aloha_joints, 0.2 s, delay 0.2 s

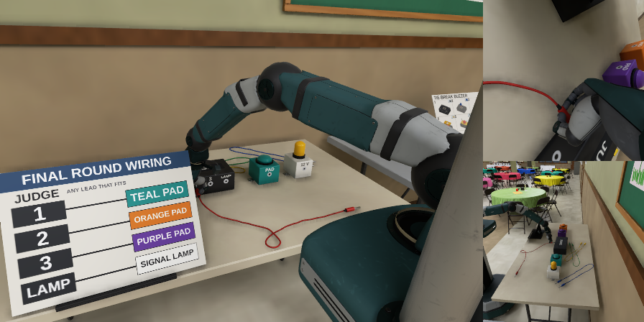R joints -20 73 58 32 -77, 710 211 34, 32 -51 -80, 6 85 -52, 2, tips 18 35 105, 18 58 107, 7 45 62. Torso joints 674. Base. Camera -181 433 583, 84 -35 -41, -37 -93 4
[-0.357, 1.265, 1.006, 0.551, -1.349, 0.02, 0.018, 0.035, 0.105, 0.018, 0.058, 0.107, 0.007, 0.045, 0.062, 0.674, 0.000, 0.000, 0.000]

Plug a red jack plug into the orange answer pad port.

[-0.353, 1.297, 0.944, 0.583, -1.340, 0.00, 0.019, 0.041, 0.102, 0.020, 0.050, 0.102, 0.007, 0.044, 0.062, 0.674, 0.000, 0.000, 0.001]
